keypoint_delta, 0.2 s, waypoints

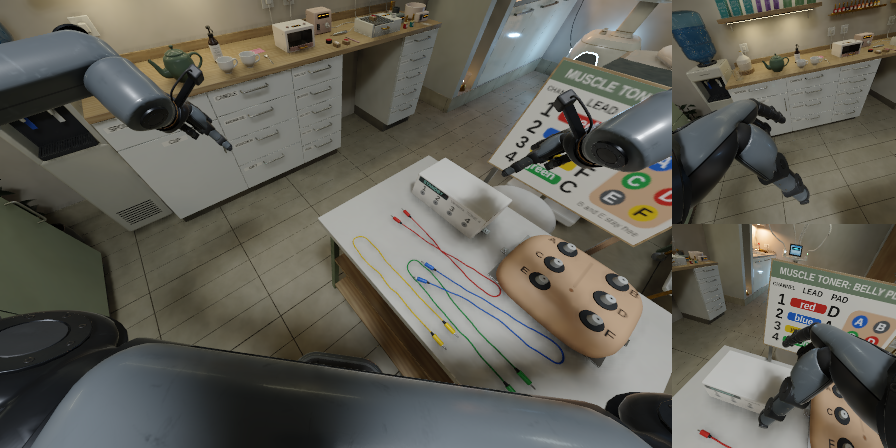R 423 324 406, -22 88 41, 83 -5 55, 71, tips 17 -13 122, 29 105 124, 6 44 75, -13 40 67. L -296 317 498, 31 88 36, 68 6 -73, 71, tips 17 13 122, 29 -105 124, 6 -44 75, -13 -40 67. Base. Head 7 54. Camera 650, 0 81 58, 100 0 0

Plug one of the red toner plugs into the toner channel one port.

R501522500494499497502501502t500500500i500501500m500500500r500500500 L500522501503500494498500501t500500500i500499500m500500500r500500500 B499500500
